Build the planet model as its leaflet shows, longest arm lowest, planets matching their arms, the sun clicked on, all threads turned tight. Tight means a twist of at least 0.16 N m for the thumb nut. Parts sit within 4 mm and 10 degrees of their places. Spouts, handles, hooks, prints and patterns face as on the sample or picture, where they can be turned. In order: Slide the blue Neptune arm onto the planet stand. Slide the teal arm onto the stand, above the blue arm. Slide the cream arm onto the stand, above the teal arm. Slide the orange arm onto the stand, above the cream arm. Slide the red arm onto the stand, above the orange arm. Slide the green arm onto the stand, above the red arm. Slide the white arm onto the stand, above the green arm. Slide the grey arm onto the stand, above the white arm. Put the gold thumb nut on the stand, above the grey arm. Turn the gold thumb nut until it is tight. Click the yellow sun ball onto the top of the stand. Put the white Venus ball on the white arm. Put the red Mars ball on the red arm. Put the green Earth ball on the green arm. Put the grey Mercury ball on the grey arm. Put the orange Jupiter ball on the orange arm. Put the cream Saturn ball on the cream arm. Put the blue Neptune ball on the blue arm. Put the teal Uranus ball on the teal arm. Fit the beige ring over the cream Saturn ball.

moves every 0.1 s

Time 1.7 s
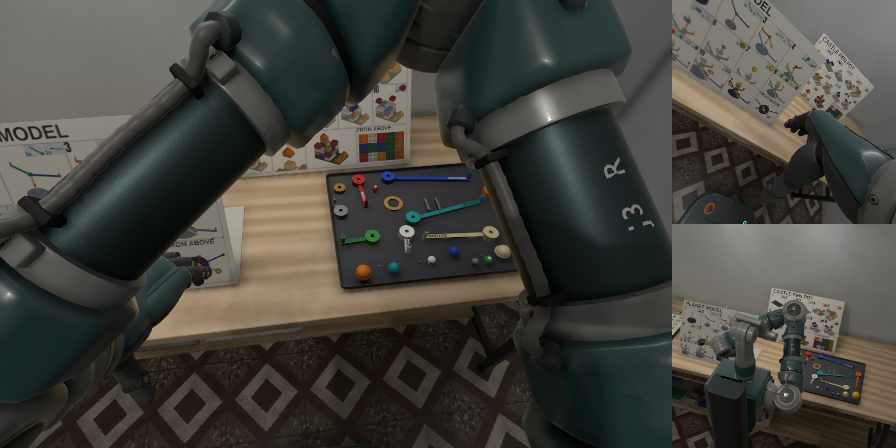C552 R450582284499600500492500600096t515488623i521606624m504606625r487607622l472604602e514510309 E495552

R500500499
hold
Ri501500500r500489501l500498501
Ri502500500m501500500r500458494l502476507
Ri502500500m502500500r502437467l506446496
Rm502500500r503450448l507439468
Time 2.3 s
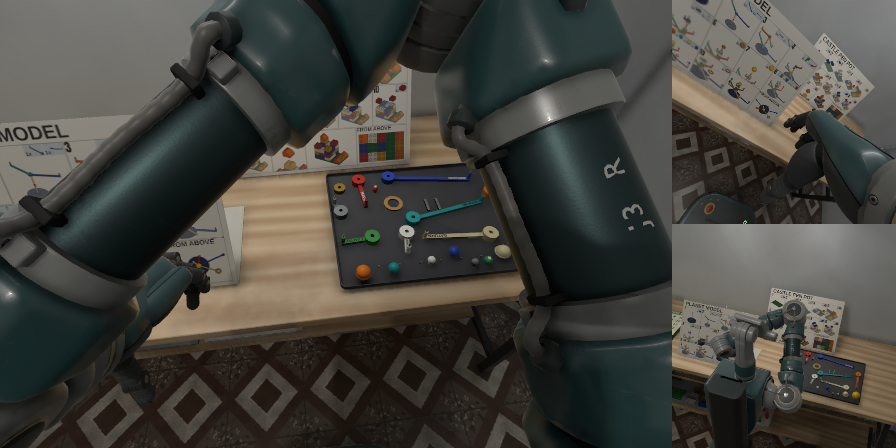C552 R450582284499600500492500600096t515488623i523605624m505606625r488562613l474576609e514510309 E495552

Rl505462455
Rl501489465
Rl500500486
Rr500501495l501500495
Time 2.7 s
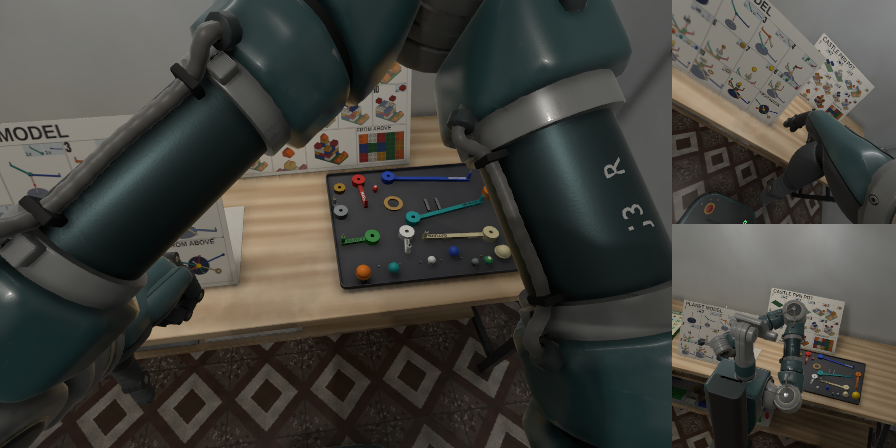C552 R450582284499600500492500600096t515488623i523606624m506606625r490539571l478538563e514510309 E495552

R500498499l501501497
R500492499l500501497e500492500
R500484499l500501499e500484500
R499476499e500477500
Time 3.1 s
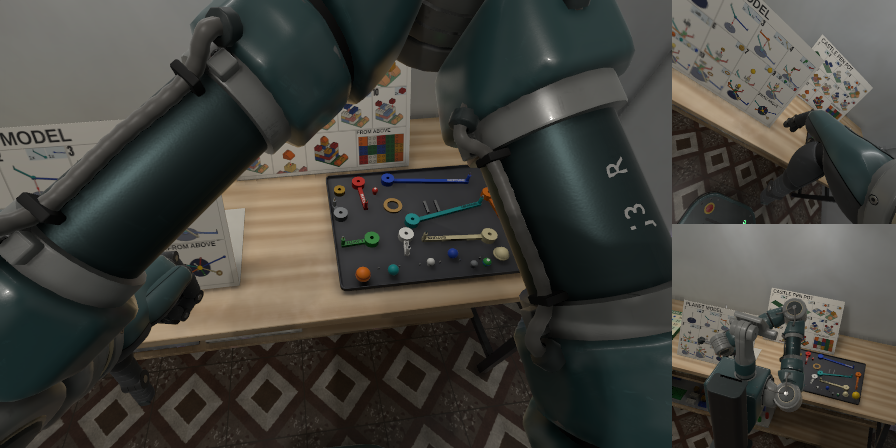C552 R450582284499600500492500600096t515488623i523606624m506606625r490540566l479539560e514509309 E495552

R500472499e502475500
R500470499e502474500
R500473499e501475500
R500477499e500477500
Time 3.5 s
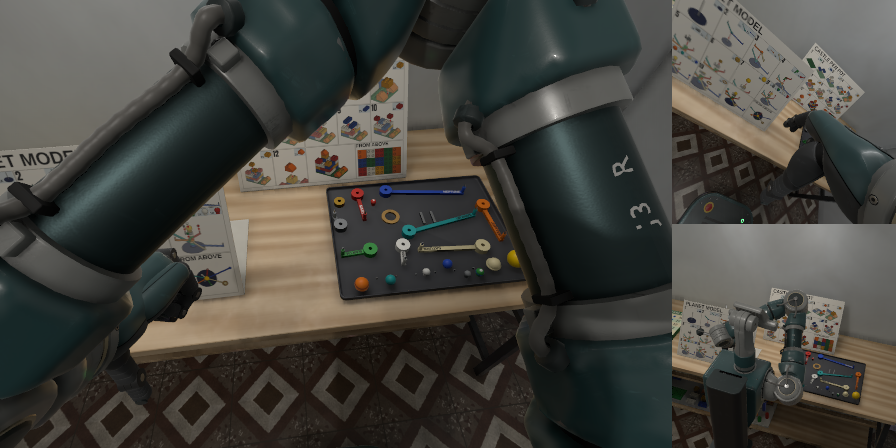C552 R450580284499600500492500600096t515488623i523606624m506606625r490541566l479539560e514509309 E495552

R500478499e500478500
R500478499e500478500
R500477499e500477500
R500479499e499478500
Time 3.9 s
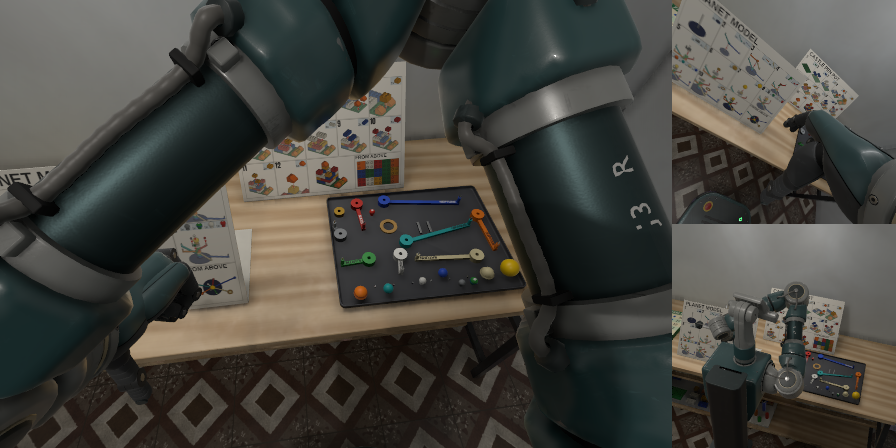C552 R450580284499600500492500600096t515488623i523606624m506606625r490541566l479539560e514509309 E495552

R500485499e498481501
R500493498
hold
hold
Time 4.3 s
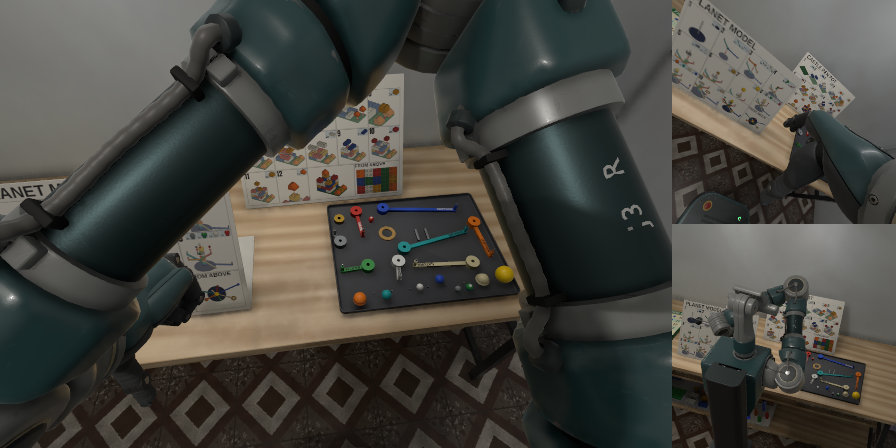C552 R450582283499600500492500600096t515488623i523606624m506606625r490541566l479539560e514510309 E495552

hold
hold
hold
B501498500
B503491501
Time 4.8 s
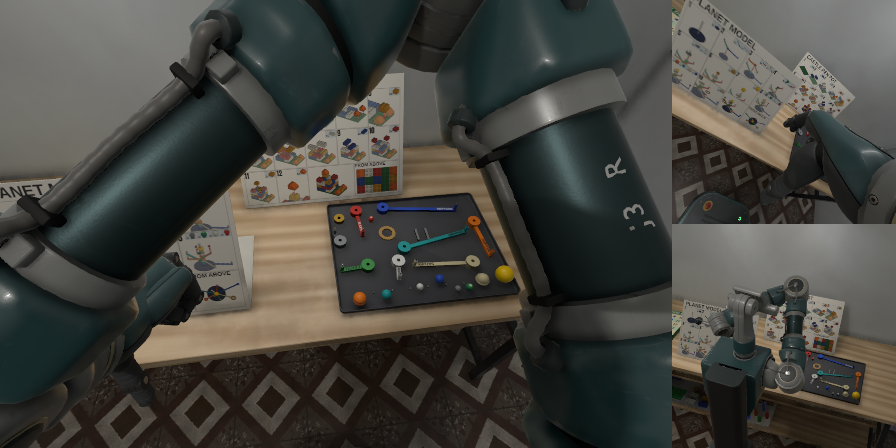C552 R450582284499600500492500600096t515488623i523606624m506606625r490541566l479539560e514510309 E495552

B507481502
R502499500 B511469504
B515458505
B518449506
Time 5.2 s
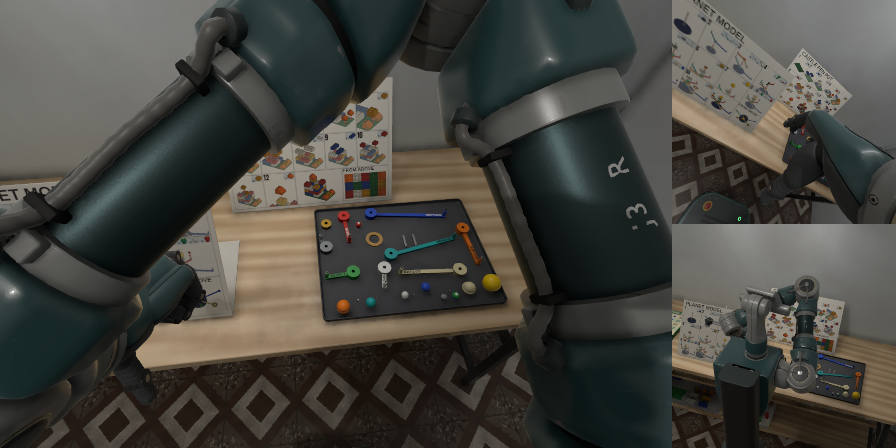C551 R451582284499600500492500600096t515488623i523606624m506606625r490541566l479539560e513510308 E495552

B520444506
B522441507
B522439507
B522439507
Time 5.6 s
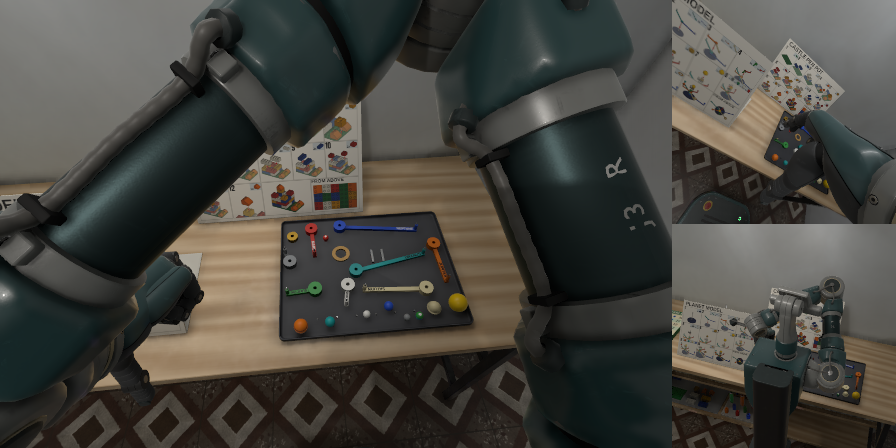C552 R450582284499600500492500600096t515488623i523606624m506606625r490541566l479539560e511510308 E495552

R500500499 B520442507
B519448506
B516455505
B513464504
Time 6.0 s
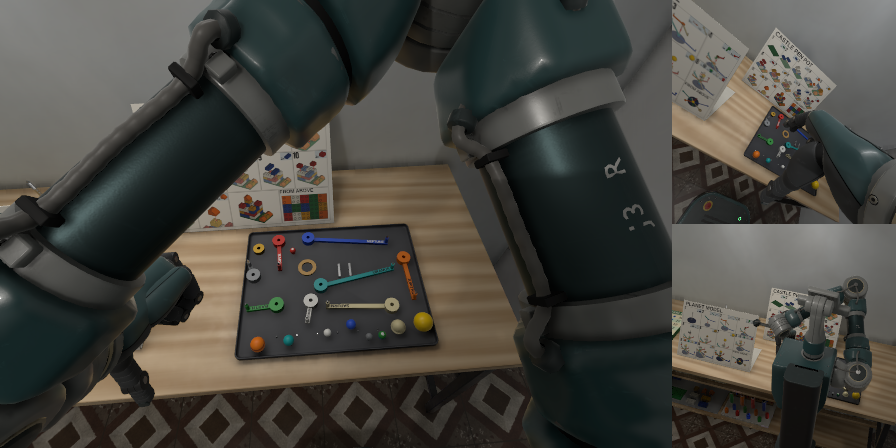C552 R450582283499600500492500600096t515488623i523606624m506606625r490541566l479539560e511510308 E495552

B509474503
B505485502
hold
hold
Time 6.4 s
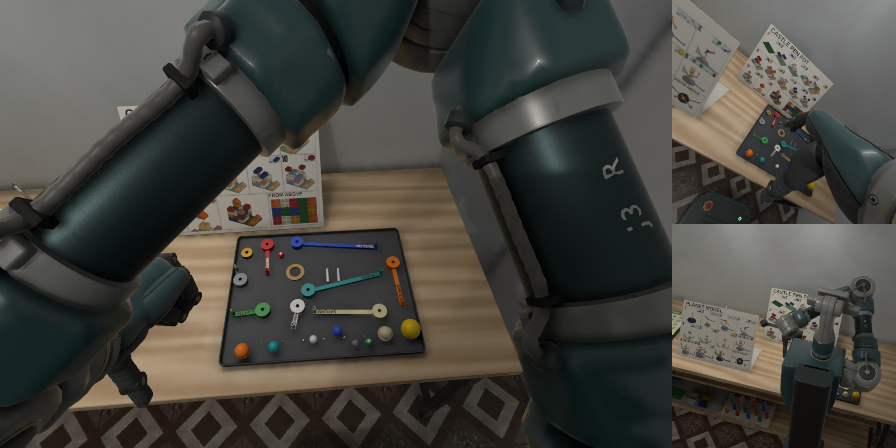C552 R450582283499600500492500600096t515488623i523606624m506606625r490541566l479539560e513510308 E495552

hold
hold
hold
hold
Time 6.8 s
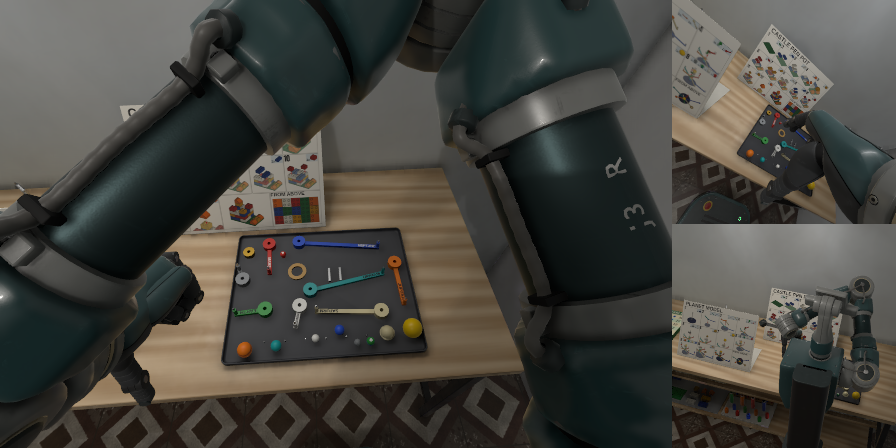C552 R450582284499600500492500600096t515488623i523606624m506606625r490541566l479539560e514510309 E495552

hold
hold
hold
R500495499e501496500
R500487499e501488500
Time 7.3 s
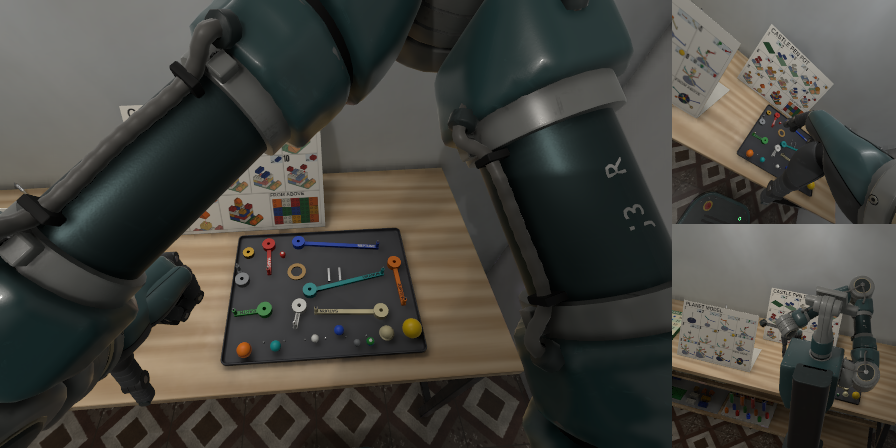C552 R450582284499600500492500600096t515488623i523606624m506606625r490541566l479539560e514509309 E495552

R500479499e501480500
R500474499e501476500
R500474499e501476500
R500477499e501477501
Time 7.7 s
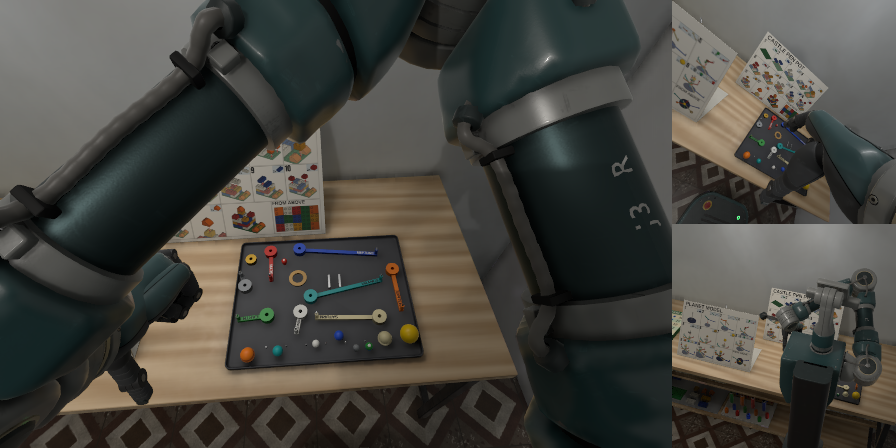C552 R450581284499600500492500600096t515488623i523606624m506606625r490541566l479539560e514509309 E495552

R500484499e498481501
hold
hold
hold
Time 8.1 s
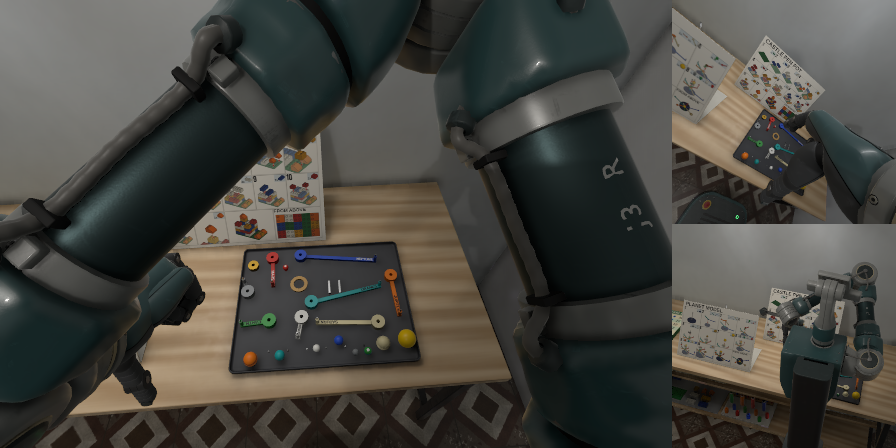C552 R450583284499600500492500600096t515488623i523606624m506606625r490541566l479539560e514510309 E495552

hold
hold
R497504505t500501500i500497501m500499500e503497499
R494511514500499500500t500506501i500490501m500493500e504500501
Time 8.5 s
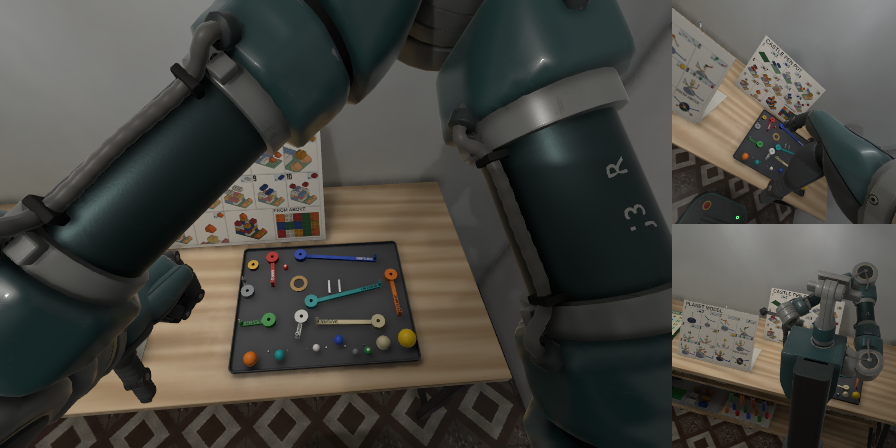C552 R450583285499600500492500600096t515488623i523604625m506606625r490541566l479539560e514509309 E495552

R491519525500497500500t500512501i500486501m500488500e506511508
R489525534500496500500t500514501i501488500m500488500e508533521
R488531540500495500500t500511500i501489500m500488500e512554530
R490535543500494500500t500510500i500489500m500488500e516566530
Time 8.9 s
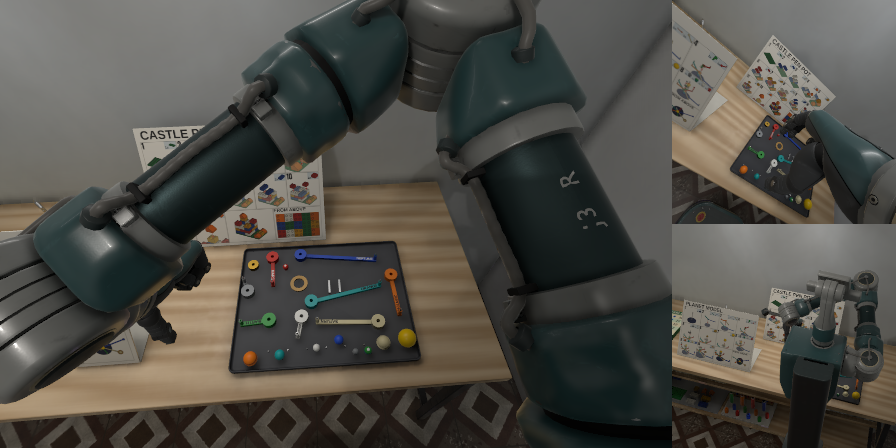C552 R445594299500600499486501599069t515504624i524587626m506590625r490541566l479539560e517520315 E495552

R493536543500493500500t500512500i500489500m500488500e522569526
R496537543501493500500t500513500i500489500m500488500e525560519
R500537543501492501500t500511500i500489500m500488500e526540511
R502538543501491501500t500510500i500494500m500493500
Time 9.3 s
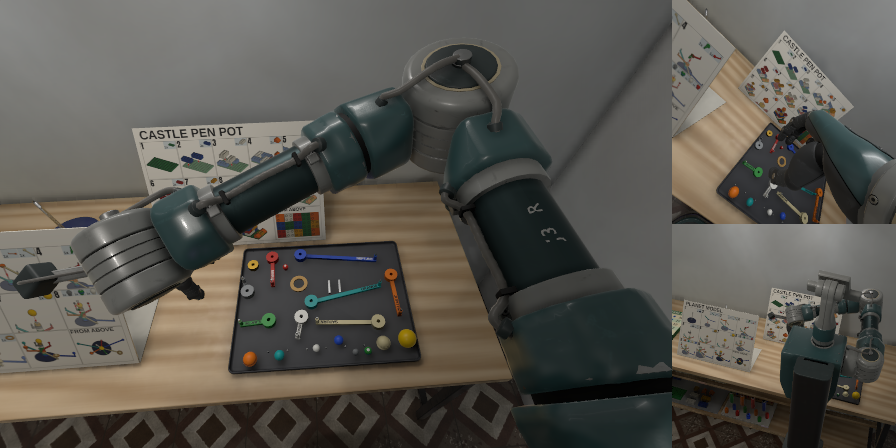C552 R444608317500600499476500597040t515518624i524572626m506574625r490541566l479539560e525543323 E495552

R506537542500490501500t500502500i500496500m500495500
R509537541500490500500t500503500m500497500
R513538541500489500500t500503499i500497499m500498499l500500499
R515538540501488500500t501516497i499491498m500492498r500500498l500500498
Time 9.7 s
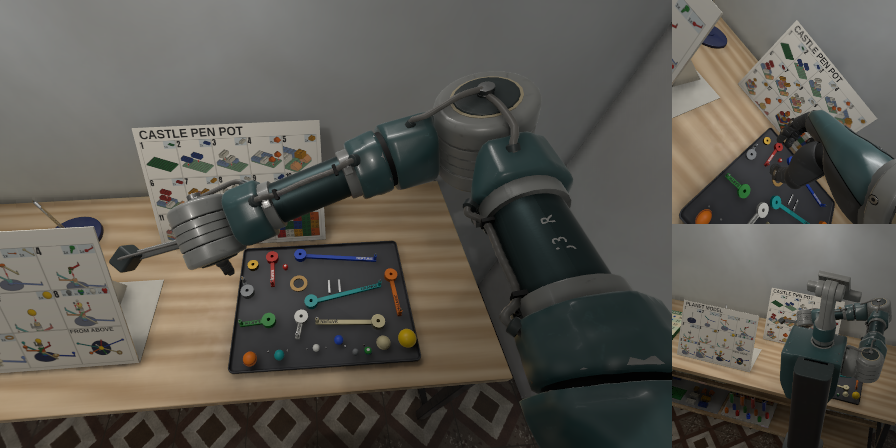C552 R448623334500600499462501592032t515523624i524569625m506570625r490541566l479539560e536551324 E495552

R519538538501488501500t500502500i500499500m500499500r500499500l500500499e529517499
R522537536500487501500t501510498i499496499m500495499r500500498l500500499e529514498
R525537535500487501500t499494501i500505501m500503501r500500501l500500501e528514497
R528538533500487500500e524514497
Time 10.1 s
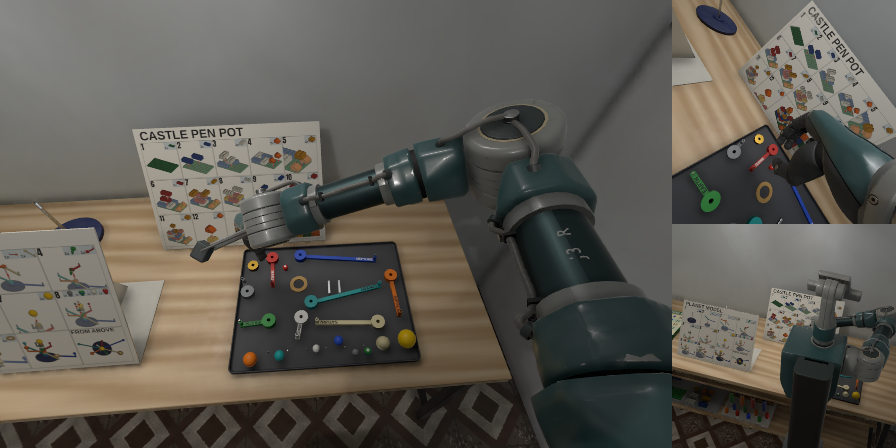C552 R457639349500600499446500584024t515529623i523567625m506568625r490540565l479539559e547558324 E495552

R530535532501487500500
R531535529500486500500t500497501
R530534526500487501500
R527531522500489501500
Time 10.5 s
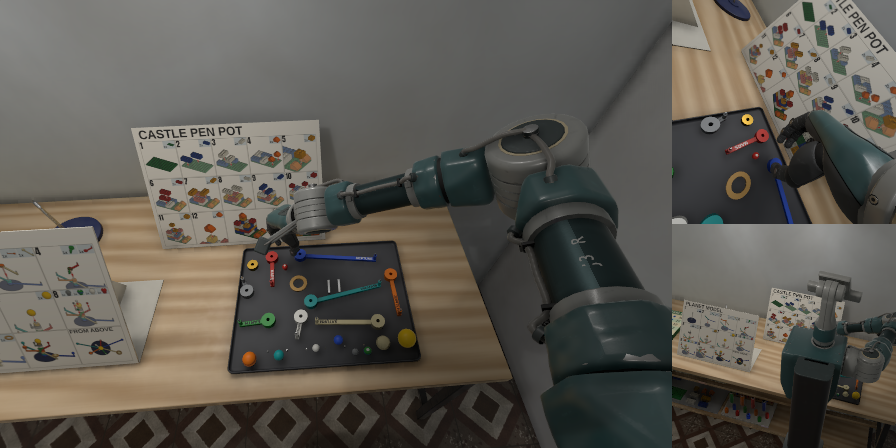C552 R469652361500600500432500573031t515524624i523570625m506570625r490540566l479539560e554562322 E495552

R519524515501492500500e502505499
R511518508501495500500e497503500
R504509502e498502500
Re499502500
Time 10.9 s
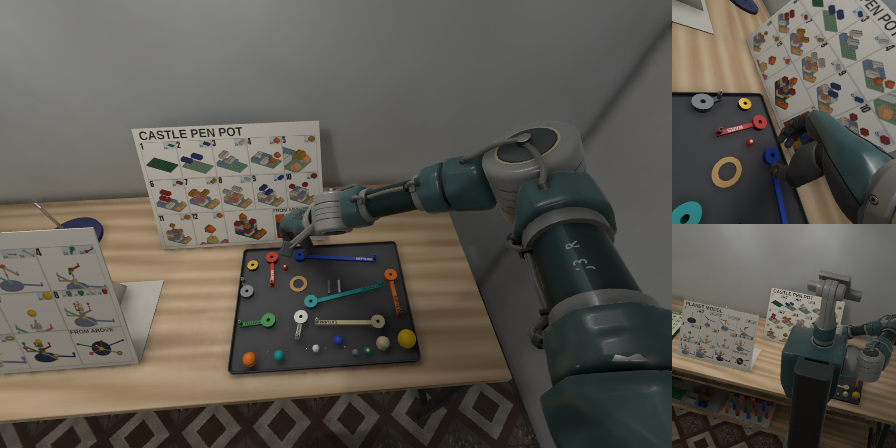C552 R474659364500600500427500569031t515524625i523570625m506570625r490540566l479539560e555564322 E495552

hold
R499499499
hold
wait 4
R498499497
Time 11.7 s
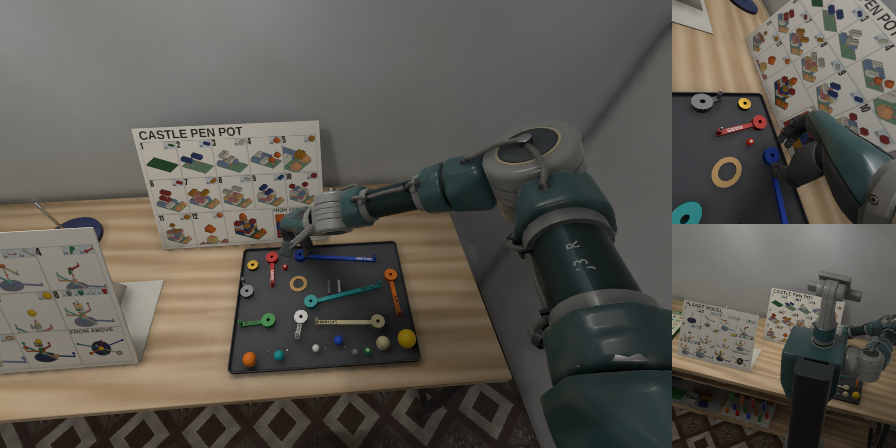C552 R474659364500600500427500569031t515524625i523570625m506570625r490540566l479539560e555564322 E495552

hold
hold
hold
R499504500
R498509501
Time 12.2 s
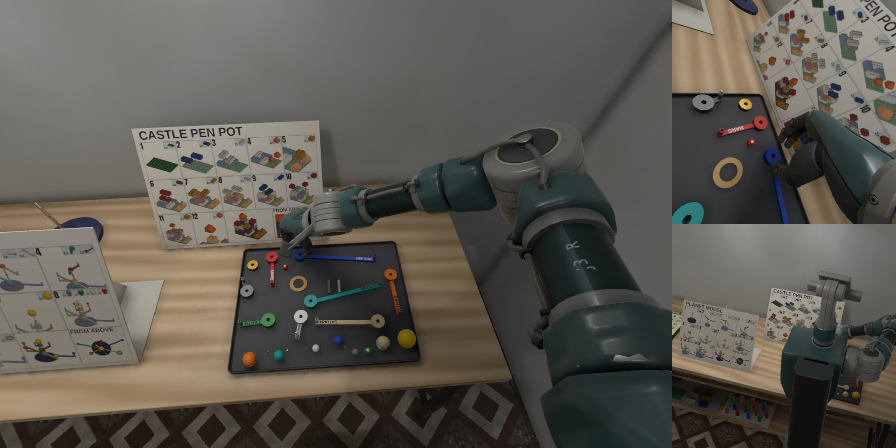C552 R473659364500600500427500569031t515524625i523570625m506570625r490540566l479539560e555564322 E495552

R498514501
R498515501
R498513500
R498509499
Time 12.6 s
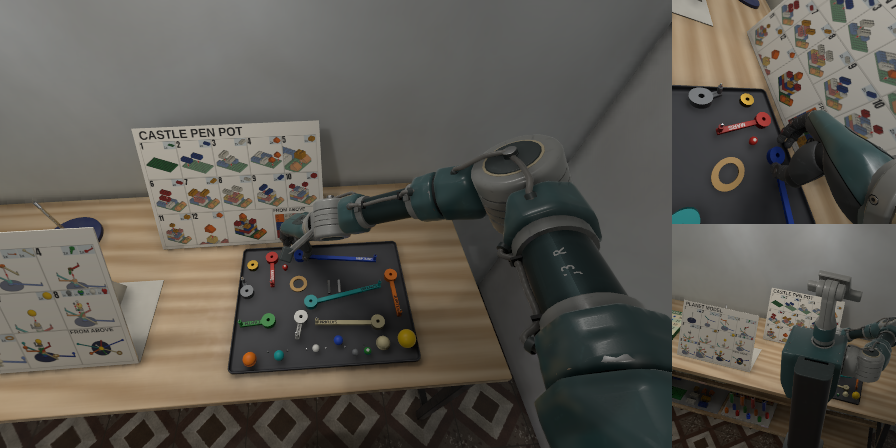C552 R473665365500600500427500569031t515524625i523570625m506570625r490540566l479539560e553569321 E495552

R499505498
hold
hold
hold
Rt500504500i500497500m500498500
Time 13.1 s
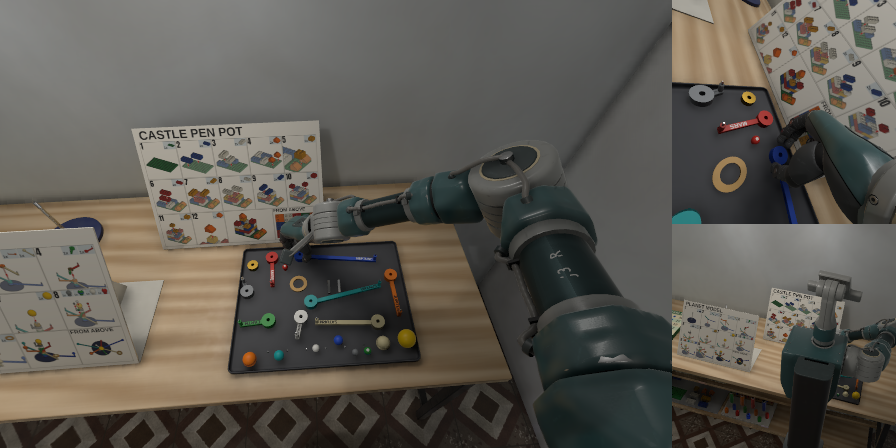C552 R473666365500600500427500569031t515524625i523570625m506570625r490540566l479539560e553570321 E495552

Rt500506500i500495500m500495500
Rt500506500i500495500
Rt500501500i500498500m500498500
Rt500504499i500499500r500500499
Rt501506498i500498499m500498499r500500497l500500498
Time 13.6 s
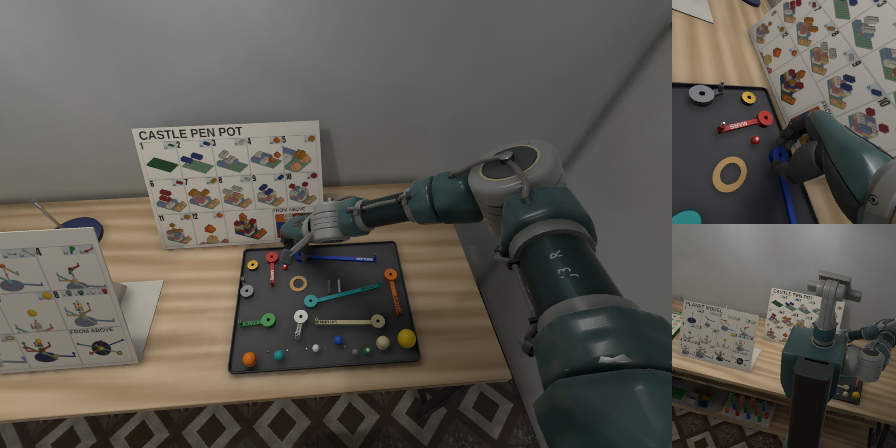C552 R473666365500600500427500569021t515529624i523565625m506566625r490540566l479539560e553570321 E495552

Rl501500497
Rt500505499i500497499m500497499r500500497
Rr500500497l501500497
R500500498t500505499i500498500m500497499r500500497
